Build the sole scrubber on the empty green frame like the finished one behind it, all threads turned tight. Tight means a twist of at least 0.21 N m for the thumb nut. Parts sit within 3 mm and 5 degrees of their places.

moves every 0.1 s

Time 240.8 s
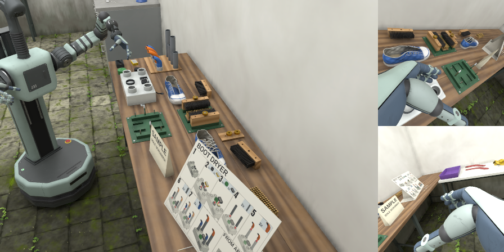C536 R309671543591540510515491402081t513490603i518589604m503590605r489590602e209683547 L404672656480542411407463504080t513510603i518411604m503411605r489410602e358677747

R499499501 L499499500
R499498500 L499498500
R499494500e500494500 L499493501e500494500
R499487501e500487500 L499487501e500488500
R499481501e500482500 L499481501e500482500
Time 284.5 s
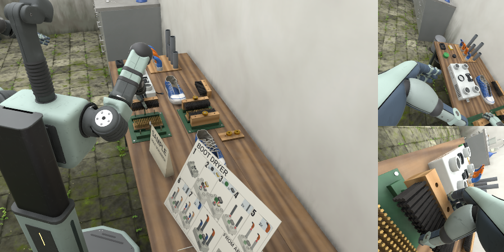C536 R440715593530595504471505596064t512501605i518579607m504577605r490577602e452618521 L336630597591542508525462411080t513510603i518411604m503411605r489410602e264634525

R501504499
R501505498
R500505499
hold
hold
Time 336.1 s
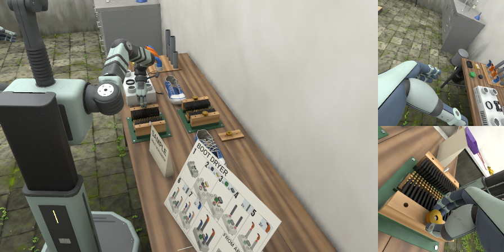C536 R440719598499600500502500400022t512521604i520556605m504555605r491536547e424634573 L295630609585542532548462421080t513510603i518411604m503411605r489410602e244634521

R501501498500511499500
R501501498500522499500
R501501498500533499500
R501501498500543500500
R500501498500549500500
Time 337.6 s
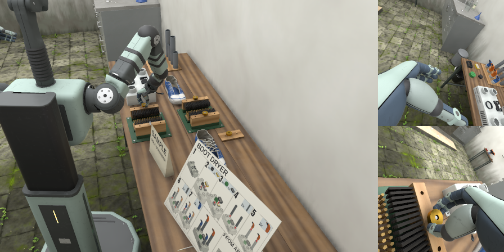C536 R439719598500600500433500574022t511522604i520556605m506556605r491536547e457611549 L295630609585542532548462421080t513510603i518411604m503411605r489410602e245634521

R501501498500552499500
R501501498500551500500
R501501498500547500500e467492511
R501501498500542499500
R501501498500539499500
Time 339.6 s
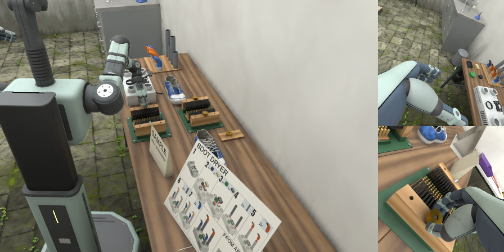C536 R439719598500600500532500405022t513521604i520556605m506555605r491536547e426630571 L294630609585542532548462421080t513510603i518411604m503411605r489410602e244634521

R501501498500553500500
R502501497500553500500
R502501497500553500500e562513486
R502501497500540500500
R502500497500519500500
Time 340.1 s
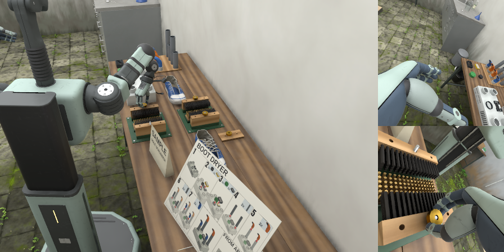C536 R439719598500600500437500422022t512521604i520555605m506555605r491536547e452637567 L295630609585542532548462421080t513510603i518411604m503411605r489410602e244634521

hold
Rt505517496
Rt505516496
R501500498500499501500t502508498i499497499m500497499
R501499498500498501500t499500500i500501500m500501500
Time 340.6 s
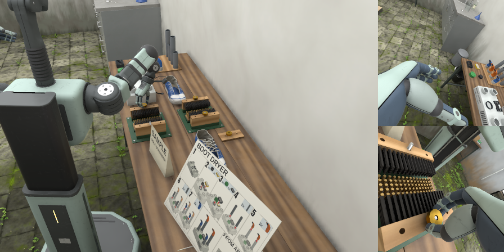C536 R439719598500600500434500425023t512520604i520555605m506555605r491536547e453638566 L295630609585542532548462421080t513510603i518411604m503411605r489410602e245634521

R501499498500495500500
R501499498501492500500t499500500i500501500m500501500
R501499499501484500500t500500499i500501500m500501500
R501499499500474500500t500499500i500502500m500501500
R500499499500463500500t500495500i500505500m500506500r500500501
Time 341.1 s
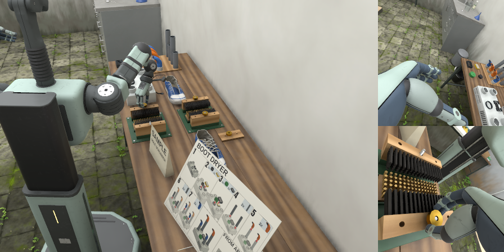C536 R439719598500600500455500411027t512518604i520557605m506558605r491536547e443635569 L295630609585542532548463421080t513510603i518411604m503411605r489410602e245634521

R500499499500453500500i500506500m500507500r500499504
R500498499500447500500t501497500m500505500r500498505
R500498498500445500500r500498506
R501499498500445500500e463477492
R502499498500446500500i500501500r500500503
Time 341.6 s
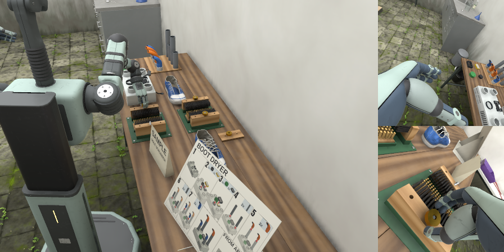C536 R439719598500600500547500412037t512514604i520563605m506564605r492534553e420626570 L294630609585542532548462421080t513510603i518411604m503411605r489410602e244634521

R502499499500446501500r500500502
R501499499500445501500
R501499500500446500500
R501499500500445500500
R501499499500446500500
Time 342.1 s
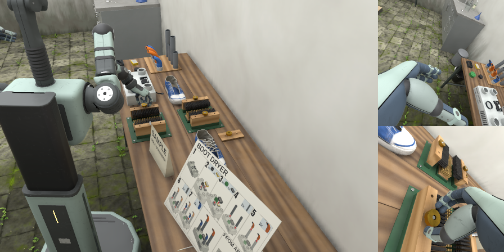C536 R439718598500600499600500495037t512514604i520564605m506564605r492534555e409613562 L294630609585542532548462421080t513510603i518411604m503411605r489410602e244634521

R501499499500446501500
R501499500500445501500
R501499500500445501500
R501500500501450500500e529490494
R501500500501456500500
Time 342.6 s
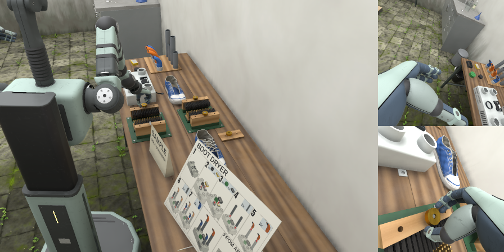C536 R439718597500600499559501581037t512514604i520564605m506564605r492534555e417605557 L295630609585542532548462421080t513510603i518411604m503411605r489410602e245634521

R501499499500460500500
R501499499500461500500
R501500499500460500500
R501500500500459501500
R500501500500454501500
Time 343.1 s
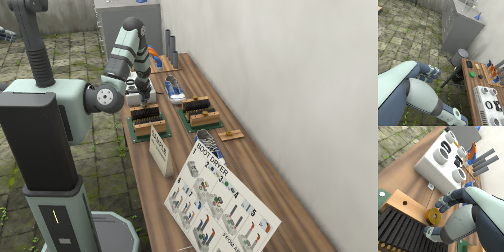C536 R439718598500600499489500599038t512514604i520564605m506564605r492534555e445604551 L295630609585542532548463421080t513510603i518411604m503411605r489410602e245634521

R500501499500448500500
R500500499500445500500
R500500499500444500500
R500500499500445501500
R500500499500445501500
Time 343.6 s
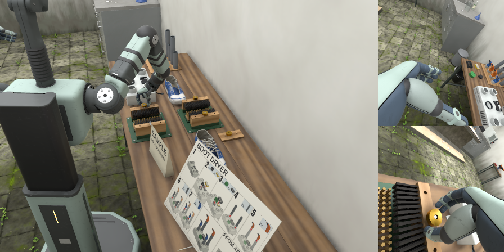C536 R439718598500600500411500545038t512514604i520564605m506564605r492534555e455614553 L295630609585542532548462421080t513510603i518411604m503411605r489410602e245634521

R500500498499445500500
R500500498499445500500
R500501498500445500500
R500501498500446500500
R500500499499446500500
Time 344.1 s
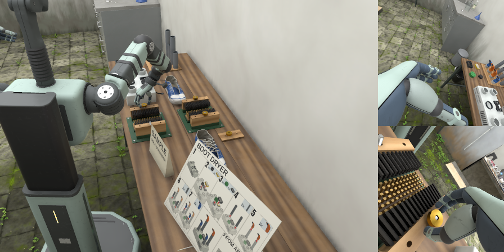C536 R439719598500600501416500446038t512514604i520564605m506564605r492534555e448627565 L295630609585542532548462421080t513510603i518411604m503411605r489410602e245634521

R501501499499446500500
R500501498500446500500
R500500498500449500500
R500499499499469500500
R500500498499489500500
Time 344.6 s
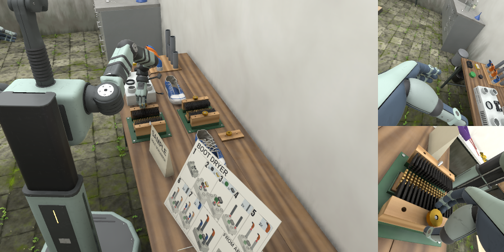C536 R439719598500600500488500401038t512514604i520564605m506564605r492534555e430635572 L294630609585541532548462421080t513510603i518411604m503411605r489410602e245634521

hold
hold
hold
hold
hold
